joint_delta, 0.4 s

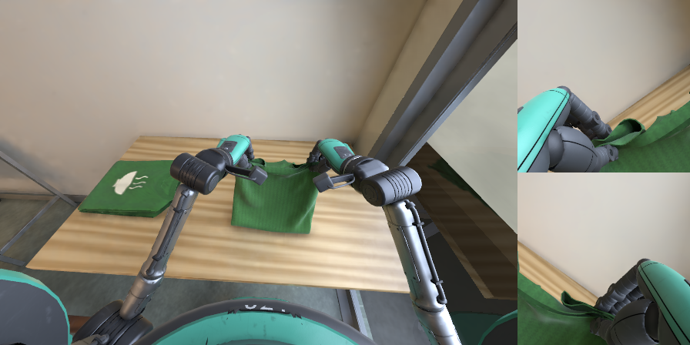R joints -1 19 -10 139 14 -66 16, 450 -128 1073, 42 21 -88, 88 15 46, 0, tips 15 36 125, 21 51 126, 3 50 127, -12 47 122, -27 49 109. L joints 6 10 -24 135 -2 -72 21, 454 50 1073, 40 -20 -89, -89 16 -43, 0, tips 15 -36 125, 21 -52 126, 4 -52 126, -12 -48 122, -28 -49 109. Torso joints 360. Base. Head 3 46. Camera 96 3 1417, 67 4 -74, 5 -100 0

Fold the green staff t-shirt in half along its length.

R502500500497501500500500t506543475i498475487m503486492r500500500l500500500 L502499500497500501500499t506455474i497526486m502513493r500501499l500499500 B502500500
